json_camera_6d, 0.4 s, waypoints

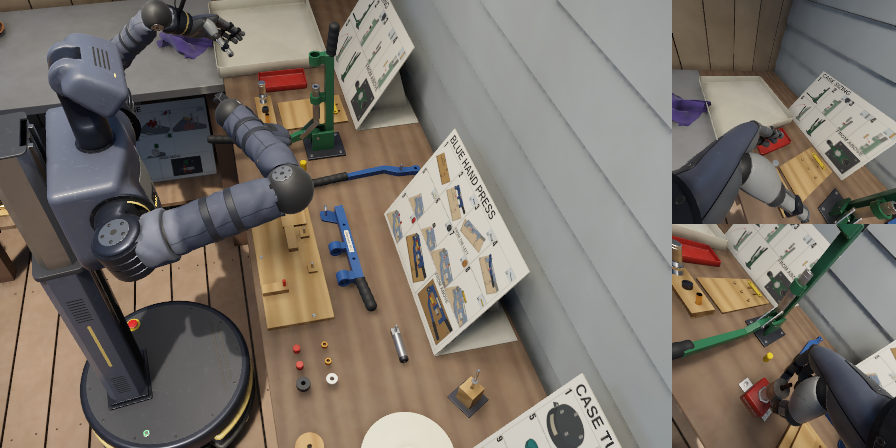R -158 -169 1560, -1 66 75, 83 -41 37, 13, tips 16 28 124, 15 67 125, 6 44 67, -10 40 60, -21 39 54. L -273 -488 1636, 77 54 35, -12 65 -75, 96, tips 15 12 123, 21 -106 124, 4 -106 125, -13 -107 122, -28 -104 102. Base. Camera 1172, 1 -66 -75
{"right": {"position": [-0.158, -0.169, 1.560], "rotation": [-0.554, -0.627, 0.547, 0.832, -0.412, 0.371], "gripper": 0.013, "thumb": [0.016, 0.028, 0.124], "index": [0.015, 0.067, 0.125], "middle": [0.006, 0.044, 0.067], "ring": [-0.010, 0.040, 0.060], "little": [-0.021, 0.039, 0.054]}, "left": {"position": [-0.273, -0.488, 1.636], "rotation": [0.630, -0.534, -0.564, -0.117, 0.653, -0.749], "gripper": 0.096, "thumb": [0.015, 0.012, 0.123], "index": [0.021, -0.106, 0.124], "middle": [0.004, -0.106, 0.125], "ring": [-0.013, -0.107, 0.122], "little": [-0.028, -0.104, 0.102]}, "base": [0.000, 0.000, 0.000]}

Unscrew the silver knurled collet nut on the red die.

{"right": {"position": [-0.159, -0.169, 1.560], "rotation": [-0.982, -0.148, 0.118, 0.188, -0.734, 0.653], "gripper": 0.000, "thumb": [0.016, 0.040, 0.121], "index": [0.017, 0.055, 0.122], "middle": [0.006, 0.045, 0.063], "ring": [-0.010, 0.041, 0.057], "little": [-0.021, 0.040, 0.052]}, "left": {"position": [-0.273, -0.488, 1.636], "rotation": [0.630, -0.535, -0.563, -0.116, 0.652, -0.749], "gripper": 0.096, "thumb": [0.015, 0.012, 0.123], "index": [0.021, -0.106, 0.124], "middle": [0.004, -0.106, 0.125], "ring": [-0.013, -0.107, 0.122], "little": [-0.028, -0.104, 0.102]}, "base": [0.000, 0.000, 0.000]}
